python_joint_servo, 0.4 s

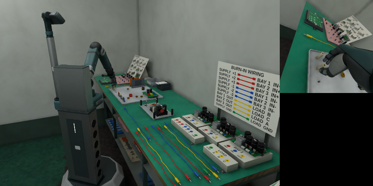R joints -3 35 106 1 0, 649 43 857, 0 0 -100, 100 5 0, 23, tips 15 28 124, 21 66 126, 4 66 126. Torso joints 581. Base. Camera -1328 -917 1527, 90 30 -33, 31 -95 -3
arm.servo_j([-0.048, 0.616, 1.857, 0.019, -0.005])
arm.gripper.move(0.023)
arm.move_thumb(0.015, 0.028, 0.124)
arm.move_index(0.021, 0.066, 0.126)
arm.move_middle(0.004, 0.066, 0.126)
torso.move(0.581)
base.move(0.000, 0.000, 0.000)

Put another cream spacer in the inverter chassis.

arm.servo_j([-0.048, 0.623, 1.857, 0.012, -0.005])
arm.gripper.move(0.013)
arm.move_thumb(0.015, 0.034, 0.124)
arm.move_index(0.021, 0.060, 0.126)
arm.move_middle(0.004, 0.060, 0.126)
